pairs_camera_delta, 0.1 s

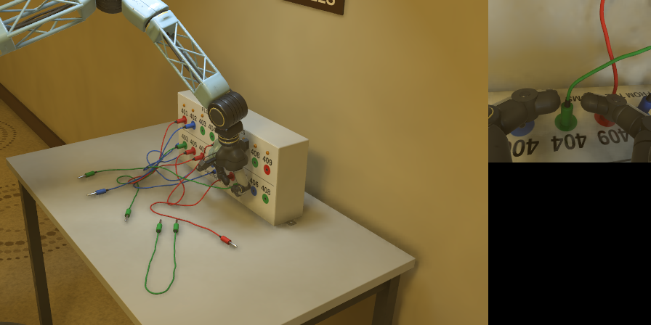R -39 74 1741, 2 77 64, -59 -51 63, 22, tips 0 -23 158, 30 122 160, 0 23 160, -30 125 157. Base. Camera 888, 3 -90 -43

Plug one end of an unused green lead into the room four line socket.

position x=-2 y=-1 z=-2 grip=-1 thumb thumb_x=+0 thumb_y=-1 thumb_z=+0 index index_x=+0 index_y=+4 index_z=-3 middle middle_x=+0 middle_y=-2 middle_z=+0 ring ring_x=+0 ring_y=+0 ring_z=+0 | base forward=+0 left=+0 turn_left=+0.0
